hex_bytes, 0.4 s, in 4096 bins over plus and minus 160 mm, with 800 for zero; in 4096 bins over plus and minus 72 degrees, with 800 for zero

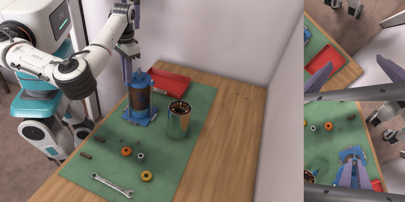R -87 509 724, 0 100 0, -58 0 82, 13. L -99 435 1133, 0 100 0, -50 0 86, 128. Base. Camera 737, 2 65 76, 100 -2 0

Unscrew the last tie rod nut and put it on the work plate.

8027FC7FE7FE804877C9F800800800800800800000800800800
